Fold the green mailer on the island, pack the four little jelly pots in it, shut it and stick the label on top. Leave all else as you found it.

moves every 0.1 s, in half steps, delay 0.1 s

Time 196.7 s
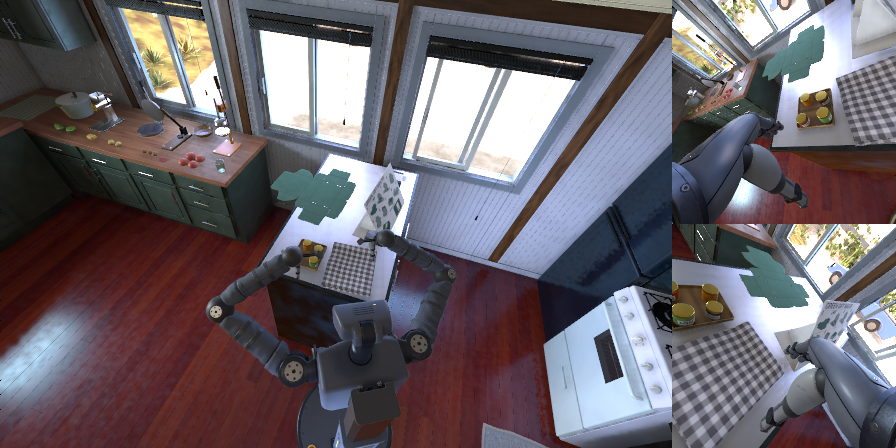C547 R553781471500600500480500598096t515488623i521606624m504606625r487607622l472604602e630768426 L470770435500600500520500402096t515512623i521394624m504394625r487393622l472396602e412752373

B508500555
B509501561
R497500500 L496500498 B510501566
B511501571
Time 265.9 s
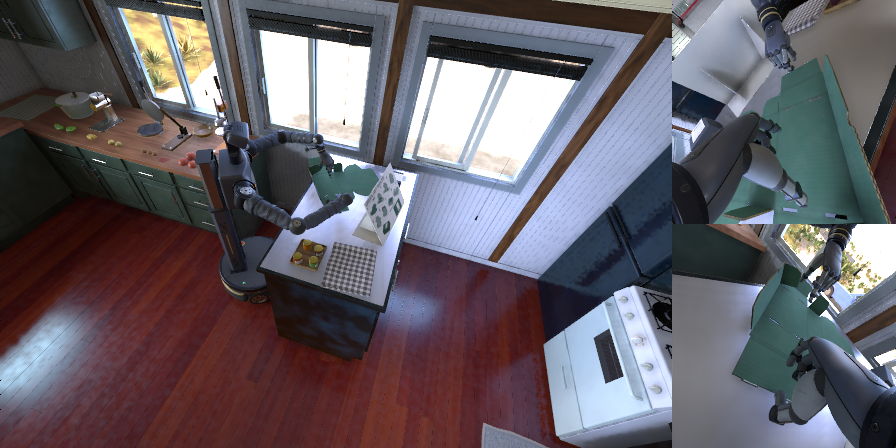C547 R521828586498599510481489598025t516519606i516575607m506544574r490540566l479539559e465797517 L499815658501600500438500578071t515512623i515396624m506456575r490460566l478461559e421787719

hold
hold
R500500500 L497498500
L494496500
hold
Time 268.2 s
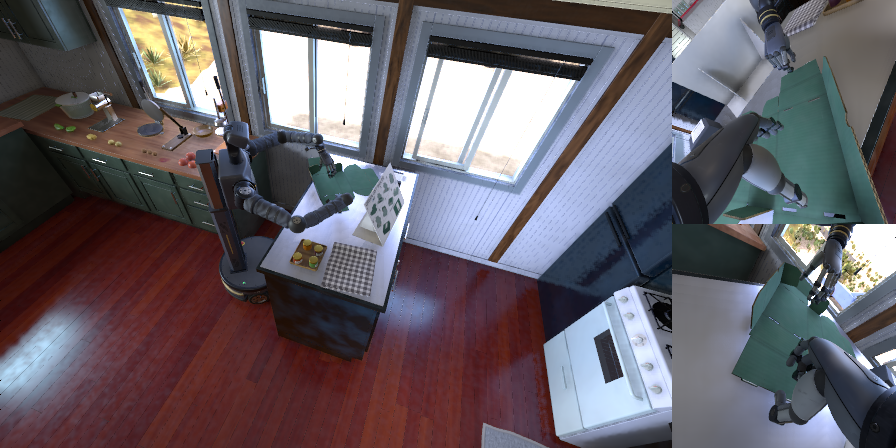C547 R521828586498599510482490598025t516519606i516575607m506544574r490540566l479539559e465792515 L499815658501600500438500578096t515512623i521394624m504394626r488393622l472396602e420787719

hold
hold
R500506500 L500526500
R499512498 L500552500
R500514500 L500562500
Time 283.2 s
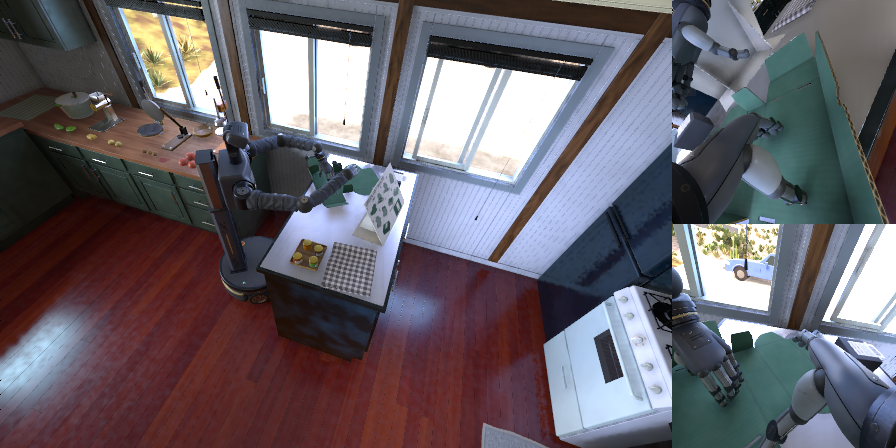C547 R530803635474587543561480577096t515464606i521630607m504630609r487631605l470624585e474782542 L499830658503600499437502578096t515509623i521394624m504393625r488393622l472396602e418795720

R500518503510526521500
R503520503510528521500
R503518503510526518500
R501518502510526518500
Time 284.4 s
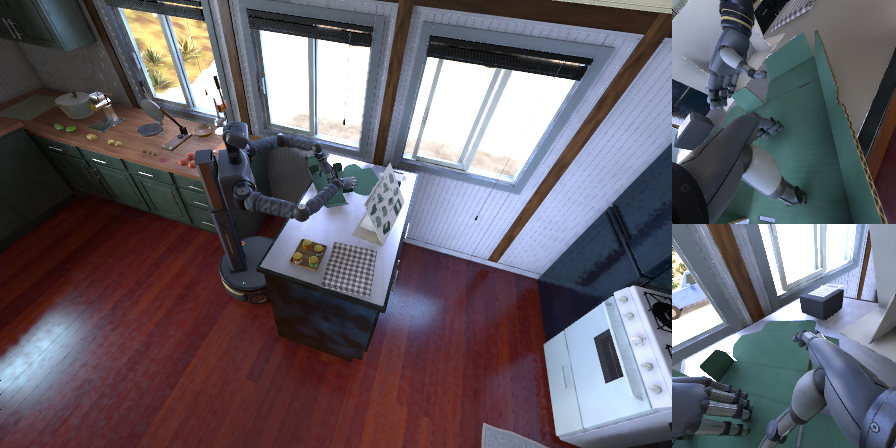C547 R528816636477564573595500530096t515464606i521630607m504630609r487631605l470624585e471784528 L499831658503600500437502578096t515509623i521394624m504393625r488393622l472396602e418795720

R478534496
R468506491 Lm501507502
R471484491500500503500e493476477
R476474494498500507500e494472481
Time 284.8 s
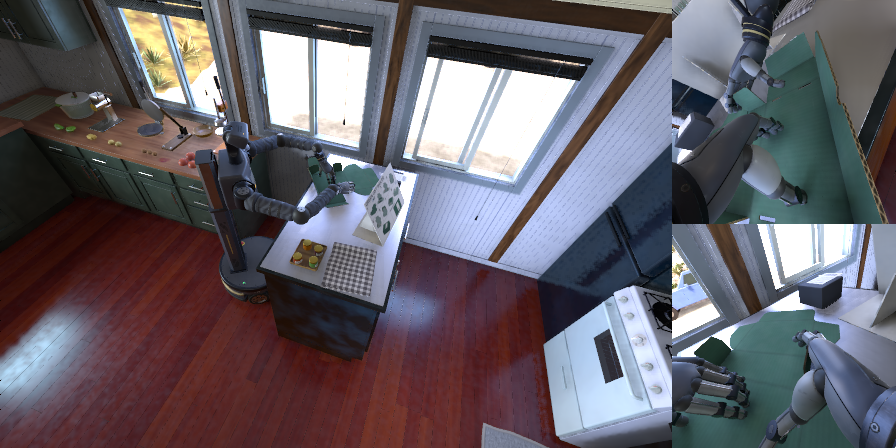C547 R524823635478564573596500529096t515464606i521630607m504630609r487633603l470624585e470785524 L499830658503600499437503578096t516509623i521394624m504393626r488393622l472396602e418795720

R472468495497500508500r500496503e494472484
R468466493497500508500r501495504e493472482
R465468490497500508500r501493505
R460476490496500511500r501492505 Lm498506502
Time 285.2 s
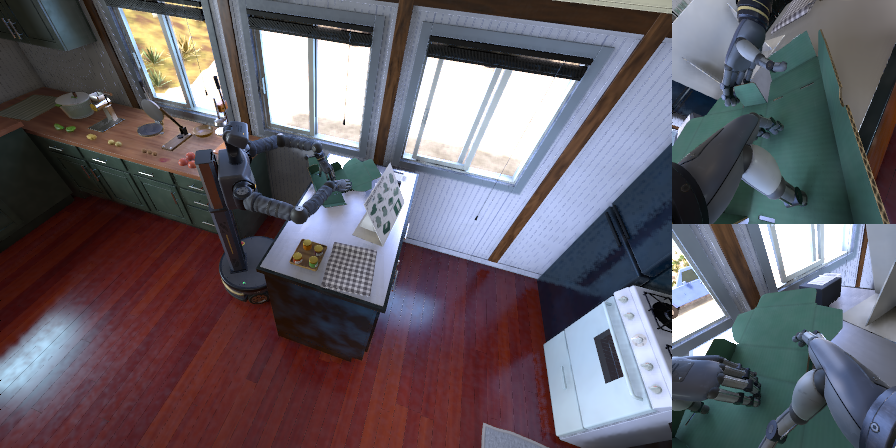C547 R517816633475564573596504529096t515464606i521630607m504630609r487636601l470624585e468779520 L498830658503600499438503578096t515510623i521394624m506394625r488393622l472396602e418796720

R455484488r500491506
R453494488498500507500r499490507 Lm497506502
R450506488r498490507
R450516488r497489507
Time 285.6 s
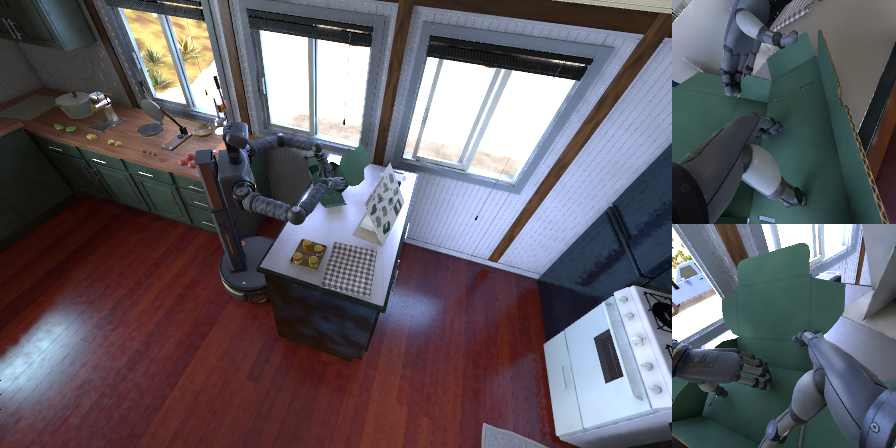C547 R508811630473564572595508529096t515464606i521630607m504630609r490635601l470624584e465776515 L498830658503600499438503578096t515510623i521394624m506394625r488393622l472396602e418796720

R453526488498500504500r496489507 Lm497506501
R461534491498500501500t500501501i500499501m499499500r496494505l500500501
R474538504500500497500t500504503i500497502m499498501r496499502 Lt502497501
R488536513503500495500t500509506i500494503m499497501r496496505l501496505e503520503 Lm498506502
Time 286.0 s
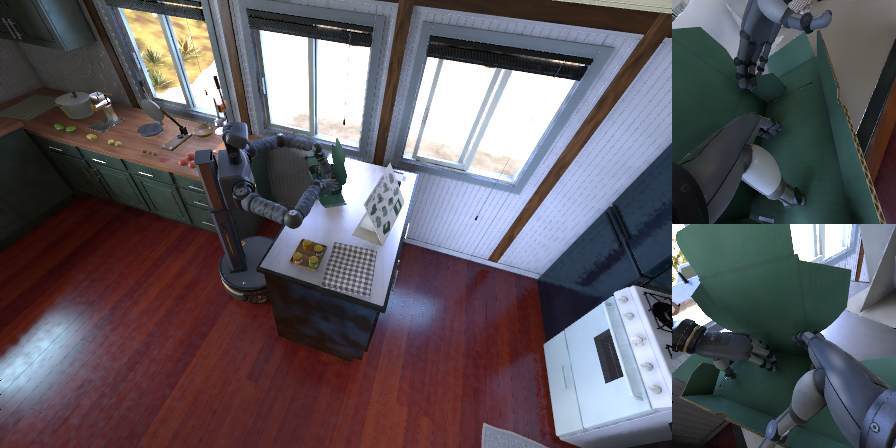C547 R497813627474565572595506529096t515464606i521629607m505630609r492628605l470624584e462777509 L498831658503600499438502579096t514510623i521394624m504394625r488393622l472396602e418796720

R499530511503500492500t500517511i500490506m500494503e500520497
R507528505505500490500t501527514i499485507m499491504l501497504e500524497
R511528504505500490500t501526512i499486507m499491504r495492506l501498502 Lt503498500
R517528504503500492500t499526510i500489505m499493504r496492506l501498502
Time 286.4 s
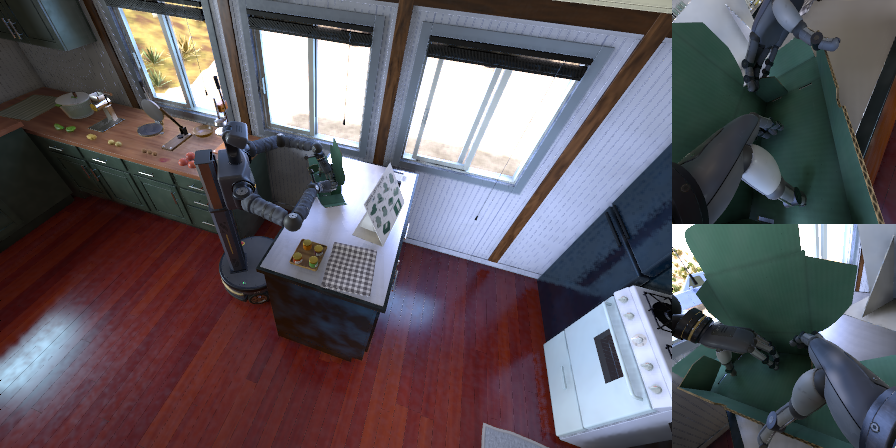C547 R495816628481564574595494530096t518476615i521618614m505624611r492630606l471620589e462781508 L498831658503600499438502579096t514510623i521394624m504394625r488393622l472396602e418796720

R522528507t496523508i500493503m500495503r497492506l501498502 Lt504498501
R528526511t493516505i500498501r497493505l501497503 Lt505497501
R529526512497504503500t492511502i500498501m500497502r497493505l500496504
R528526511t492510502i500497503m500496503r496492506l500495504 Lt506497501
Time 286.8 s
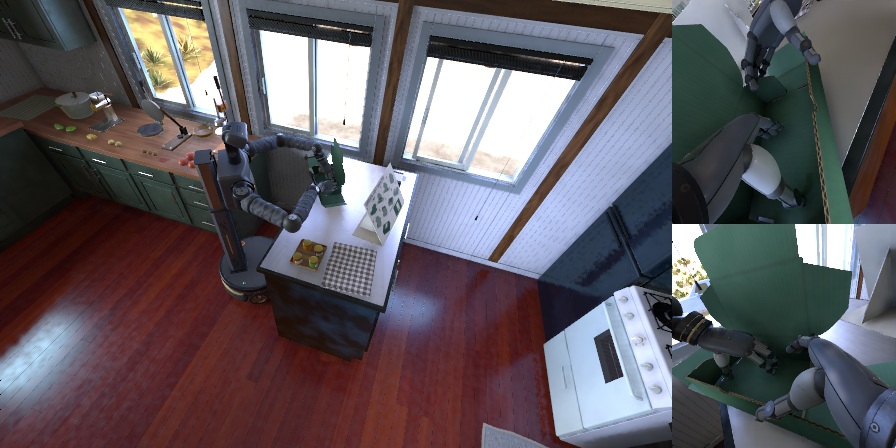C547 R498815627483564575595489530096t525497624i520607619m505616615r491624611l472618592e462782508 L498831658503600499438502579096t513511622i521394624m503394625r488393622l472396602e418796720

R524526506t494514501i500494503m499495503r496491506l500496504
R521526503500502506500t495519502i500493503m499494503r495491506l500496503 Lt507498501m499506502
Rt495522502i500493503m499494503r495491506l500496503
Rt495523503i500490505m499489506r494485508l500491506 Lm500507502
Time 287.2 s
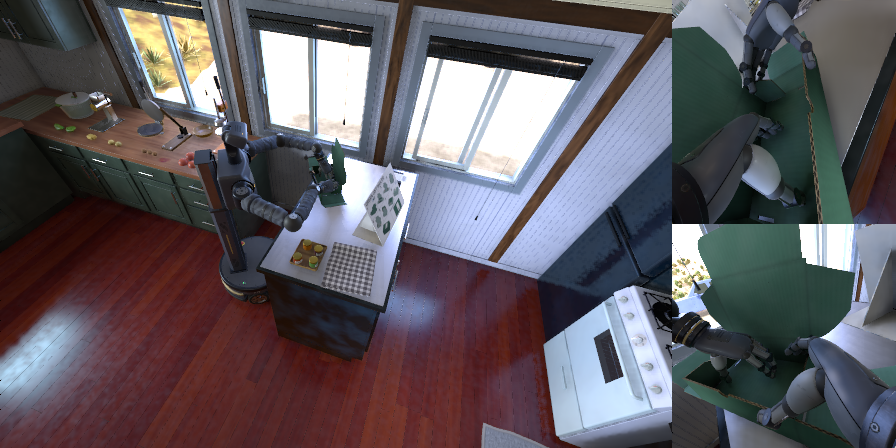C547 R499816629484564575595488530096t522494623i520602622m505611619r493620614l472612597e462782509 L498831658503600500439502579096t513510623i521394624m503393625r488393622l472396602e418796720

Rt494513502i500497503m499494505r494485506l500492506 Lt508498501
Rt494506502i500502501m499498503
Rt494503501i500507499m499502501 Lt508499501
Rt494503501m499503500
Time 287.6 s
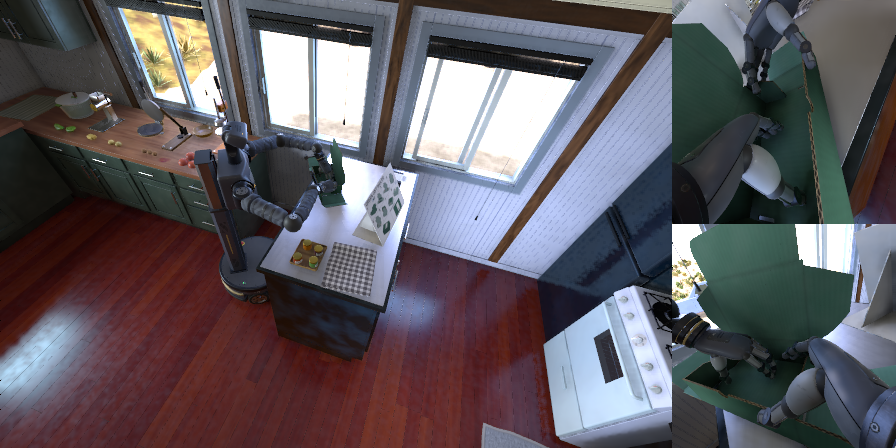C547 R500815629485564576595487530093t521492623i520597626m505603624r493613618l472603603e462782509 L498830658503600500438502579096t514509623i521394624m503393625r488393622l472396602e418796720

Rt494502500i500505499m499503500 Lt508499500
Rt494501500i501504499 Lm500507503
Rt495500500i501503499m499503500
Rt495500500i500502499 Lt508499500
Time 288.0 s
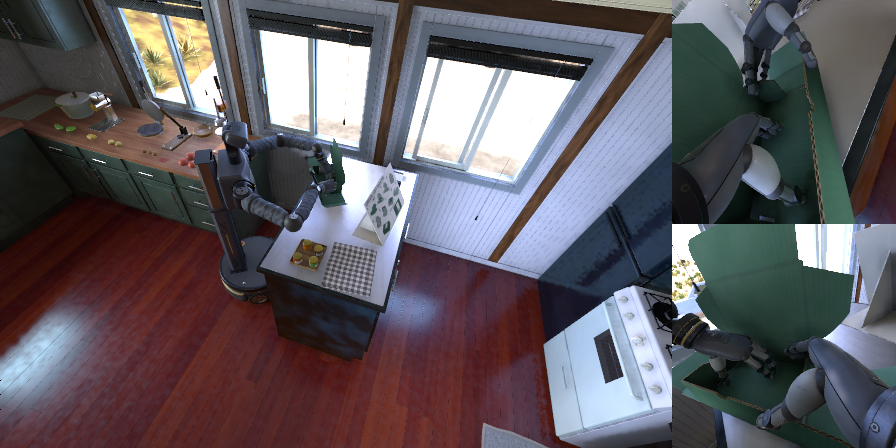C547 R500815629485564576595487529096t520488623i521604625m505605625r493611618l472602603e462783509 L498831658503600499439502579096t516510623i521394624m504393625r488393622l472396602e418796720

Rt495500500i500502499 Lm500508502
Rm498502499 Lt507499500
Rt496500499 Lt506499500m499509501
hold
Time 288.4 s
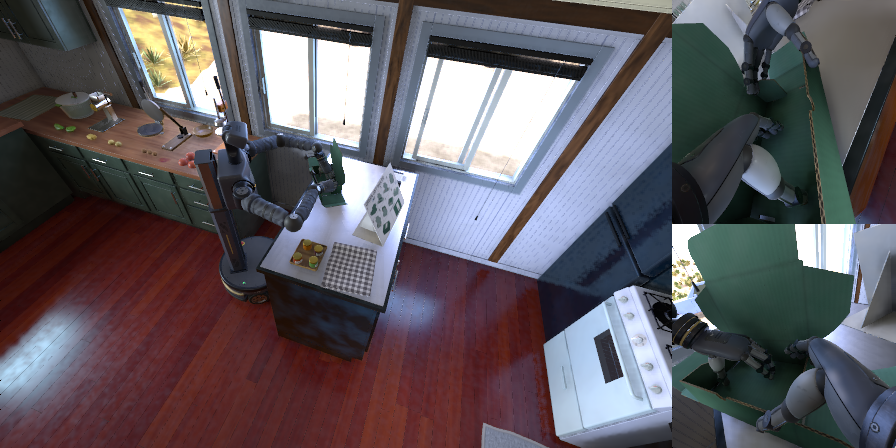C547 R500815629486564575595487529096t520486622i521607623m505608625r493610618l472602603e462783509 L498830658503600499438503579096t516510623i521394624m505393626r488393622l472396602e418796720

Ri500501500
Rt497500500 Lm499509502
R506524500
R502522499 Lt505496502i500502501r500501500l500501500
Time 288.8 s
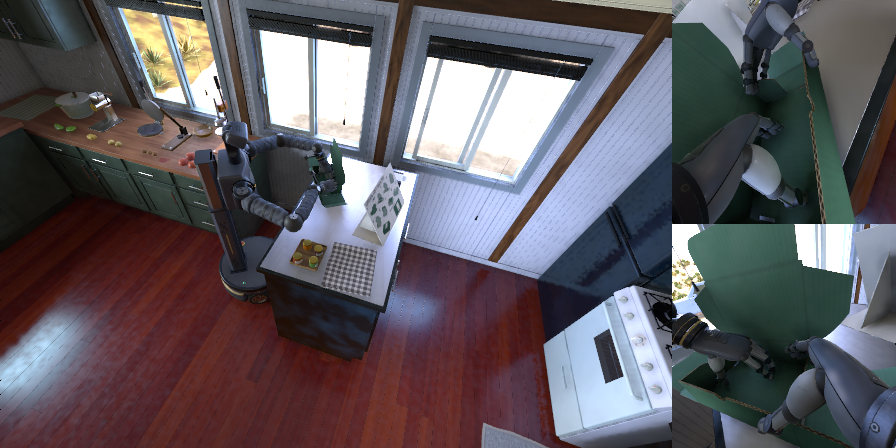C547 R501816629486564575595487529096t517485621i521608623m505608624r493610619l472602603e462783509 L498831658503600500439502579096t516510622i521394624m504393625r488393622l472396602e418796720

R500522500 L500510506t500483503i500513501m500512501r500509500l500507504
Rt498500500 L498470507t499480502i500515501m500513500r500512500l500508504
Rm499500500 L498428504t498485501i500512500r500512500
L496400501t499491500i500510500m500511500r500512500l501507503
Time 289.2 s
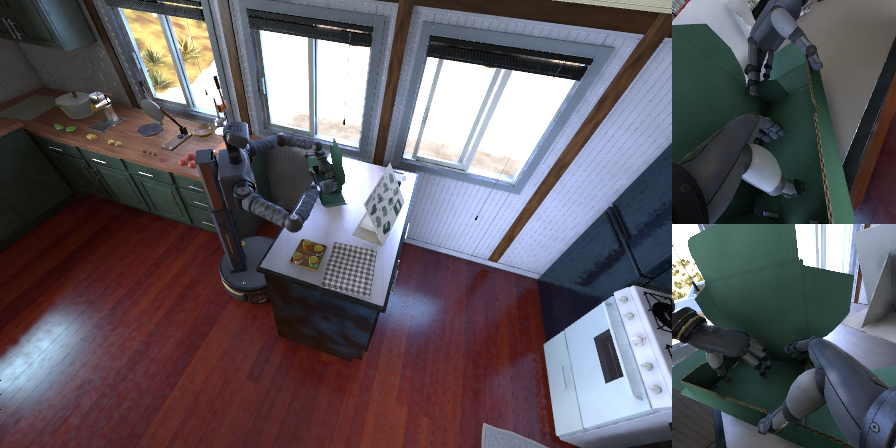C547 R500816629486564575595487529096t517485621i521608623m505609624r493610618l472602603e462783508 L498826659501600500438500578073t516494625i521408626m504404625r488404622l472403606e418794720

L490414519500504497500t499492500i500512500m500512500r500512500l501508503
L485438550499510490500t500492500i500511500m500512500r500512500l500515502e470476529
L479462576498516486500t500492500i500511500m500512500r500512500l500515501e453490541
L475478593498518483500t500494500i500505500m500510500r500506500l500511500e443502544
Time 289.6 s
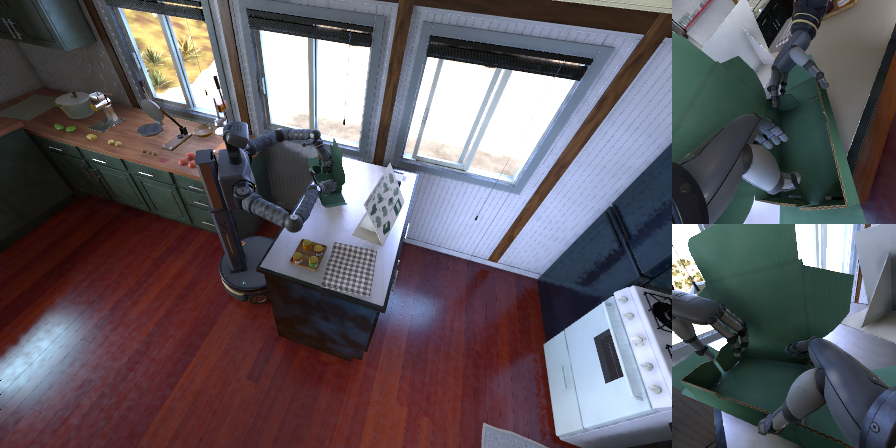C547 R500816629485564575595487530096t516485621i521608623m505609624r493610618l472602603e462783508 L495809666506600500442504581050t515485625i521421626m504418625r488419622l473417609e416787723

L476490597498520483500t500499500i500504500m500505500r500505500e440510541
L476494597498520483500m500501500r500503500l500502500
L475496596498520483500t501485497i500510498m500504499
L476494597500520482500t500498499i500501500m500501500
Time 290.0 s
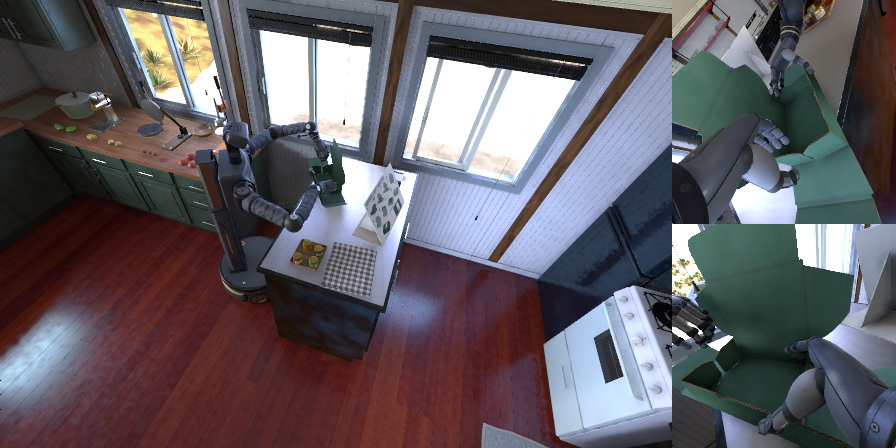C547 R500816629485564575595487529096t516485621i521608623m505609624r493610618l471602603e462783508 L489805687520598497456512589041t515482625i521427626m504425625r488425622l473424609e403788732

L476506595500522482500t501488497i500505499m500504499
L475524590500522482500t499506501i500496501m500500501
L477542575498520483500
L483552557500516484500e462514511
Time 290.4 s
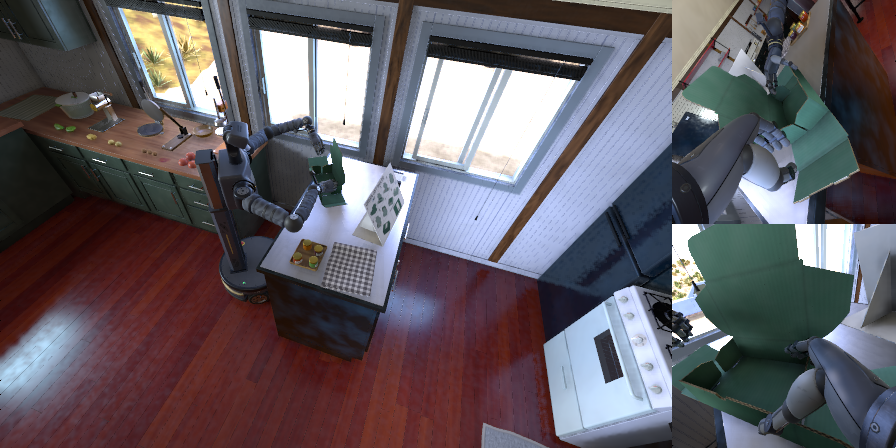C547 R500816629485564575595487529096t516485621i521608623m505609624r493610618l471602603e462783508 L483808707533594492473518595031t515475624i521430625m504428625r488426622l473424609e392792737

L490542535499512490500i500498500e474508507
L499520514e493506501
hold
hold
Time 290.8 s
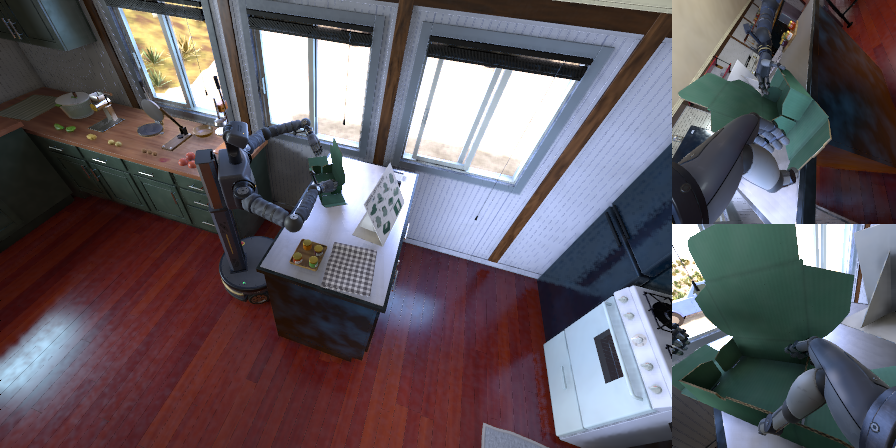C547 R500816629485564575595487529096t516485621i521608623m505609624r493610618l471602603e462783508 L481814713538592488481520596037t515479624i521427625m504427626r488426622l473424609e386794738

hold
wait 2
L506504500
L508504501
hold
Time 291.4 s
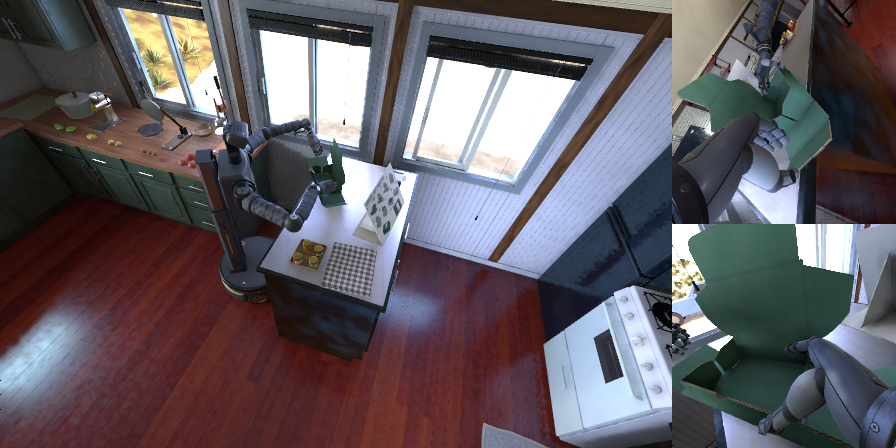C547 R500816629485564575595487529096t516485621i521608623m505609624r493610618l471602603e462783508 L481814713538592489481520596037t515479624i521427625m504427626r488426622l473424609e387794738

hold
hold
L503518503t500494500i500505500m500506500r500505500l500505500
L502534506
L503538503i500505500m500506500r500505500l500505500
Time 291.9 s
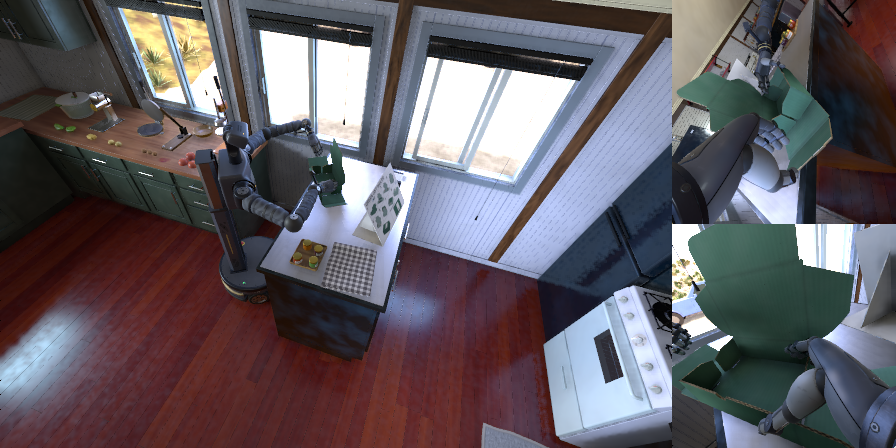C547 R500816629485564575595487529096t516485621i521608623m505609624r493610618l471602603e462783508 L482816713538592489481520596035t515478625i521428625m504428626r488427622l472425609e387795738

L503536497t500495500i500505500m500506500r500505500l500505500
L506530489t500496500i500505500m500506500r500505500l500505500
L510524484t500495500i500505500m500506499r500505500l500505500
L510510478t500498500i500505500m500506499r500505500l500505500
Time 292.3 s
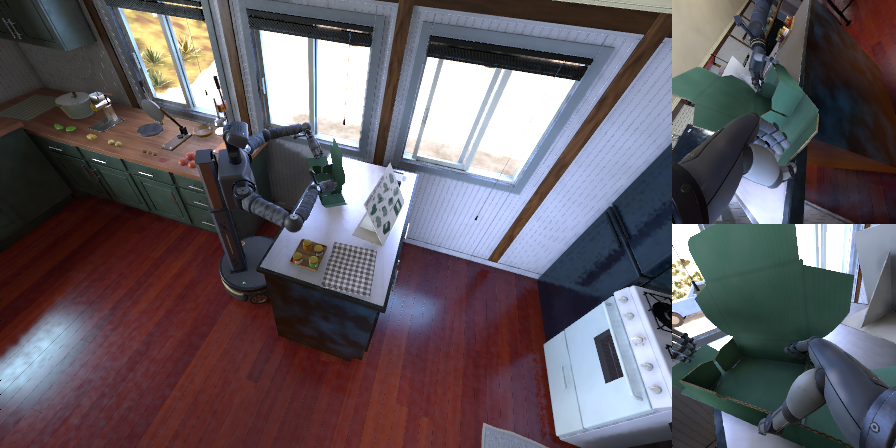C547 R500816629485564575595487529096t516485621i521608623m505609624r493610618l471602603e462783508 L482823712538592489480520596020t515471625i521435626m504437626r488434622l472432609e386798738

L510498475t500501500i500505500m500506500r500505500l500505500
L509486477i500506500m500505500r500505500l500505500
L509482479i500506500m500505500r500505500l500505500
L510482481i500506500m500505500r500505500l500505500
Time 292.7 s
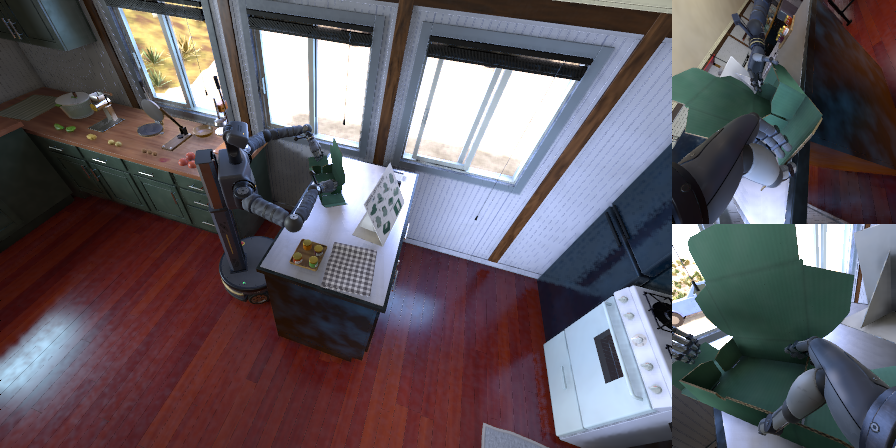C547 R500816629485564575595487529096t516485621i521608623m505609624r493610618l471602603e462783508 L483823708538592489481520596014t515472625i521441626m504444626r488440622l472439609e388798737

L510486478i500506500m500504500r500506500l500505500
L510490478t501494499i500502499m500500499r500508500l501507500
L509492479503500500500t501487497i500504498m500500499
L508488482507498502500t502480494i499506496m500502498
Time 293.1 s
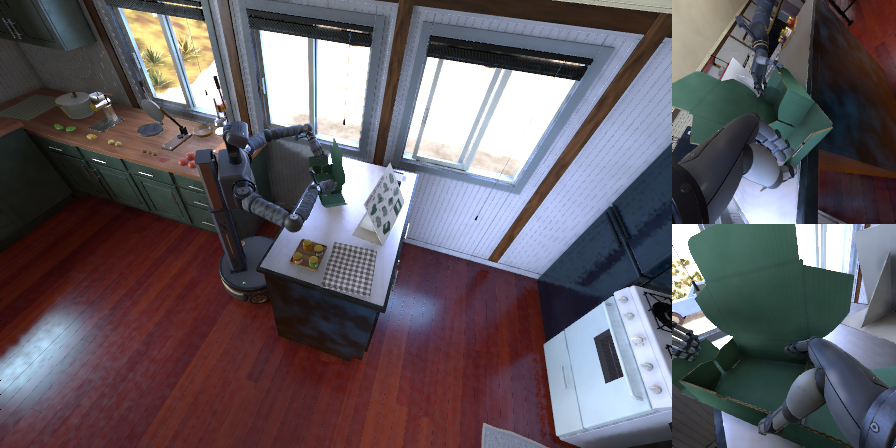C547 R500816629485564575595487529096t516485621i521608623m505609624r493610618l471602603e462783508 L485819703538592489480520596009t515473625i521448626m504449625r488448622l472445609e390798736

L507482483511496504500t502479493i499507496m500504498l500501500
L507470486510496502500e511474501
L507458486t502484495i500509497m500504499r501504498l500502500
L509448479
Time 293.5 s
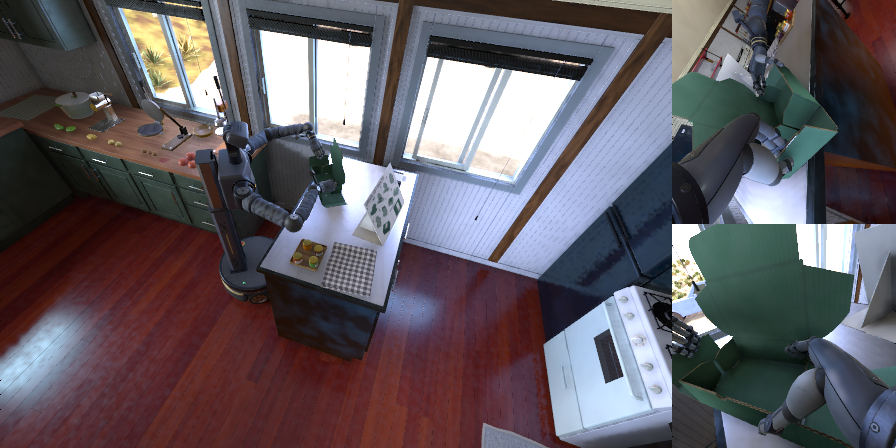C547 R500816629486564575595487529096t516485621i521608623m505609624r493610618l471603603e462783508 L486815700537593496478513597000t515463623i520449624m504449624r488450622l473449609e392794736

L512446468i499510496m501505498l500502500
L514452459t503483494m501505498
L516458452
L518470447
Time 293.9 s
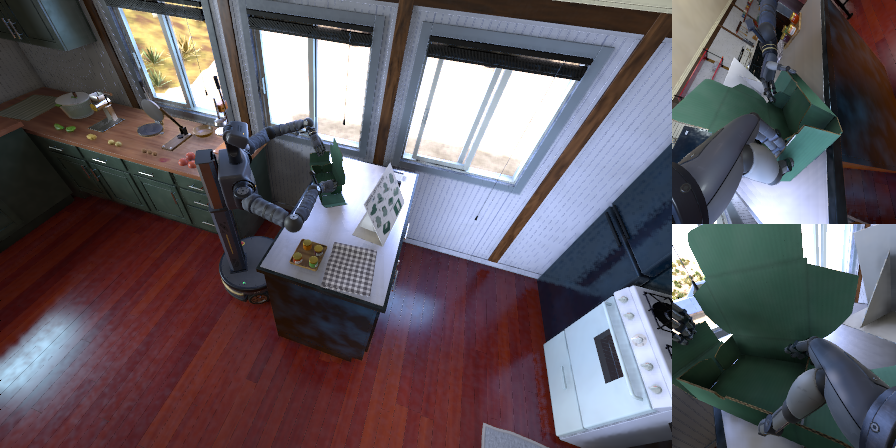C547 R500816628485564575595487529096t516484621i521608623m505609624r493610618l471603603e462782508 L487803693537593496478513597000t514463623i520450624m504450625r488450622l472451609e397790735

L518478445i500509497
L520490446
L518498453t502487496i500506498m500504498r500505497
L509500477t501495499i499502499m500502499r500502499
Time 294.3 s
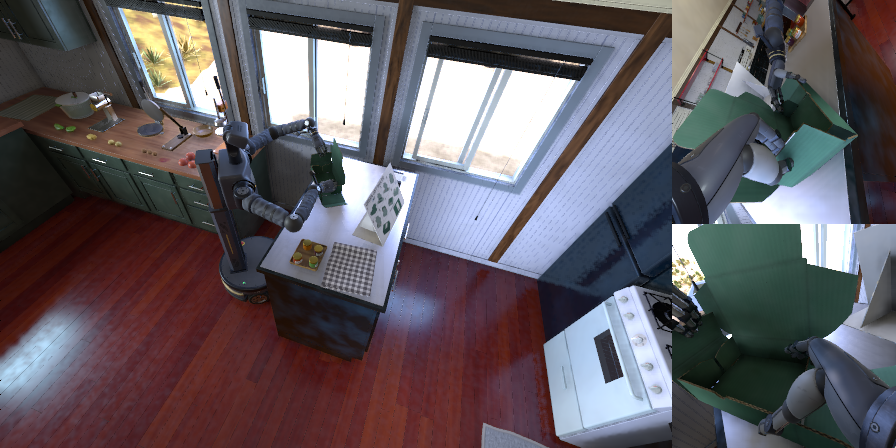C547 R500816628485564575595487529096t516485621i521608623m505609624r493610619l471603603e462782508 L491798682537593496478513597000t514464623i521451625m504450625r488448623l472451609e404788731

L501500504t500501500i500499500m500499500r500500499l500499500
R503520500 L495498534t501502500i500497500m500498500r501499500l500497500e479494513
L489498552t501503500i500496500m500497500r500498499l500496500
L487498556t500503500i499496500m500496500r500496500l500495500
